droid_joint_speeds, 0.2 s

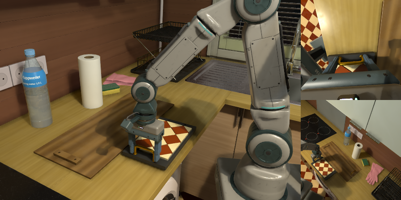R joints 16 10 13 130 -4 40 -69, 414 -29 39, 0 0 -100, 93 -37 0, 78. Torso joints 488. Base. Camera 320 667 559, 10 -90 -43, -99 -12 2

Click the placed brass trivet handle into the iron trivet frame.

[-0.01, 0.03, 0.00, 0.01, -0.01, -0.03, 0.01, 0.39, 0.000, 0.000, 0.000, 0.00]
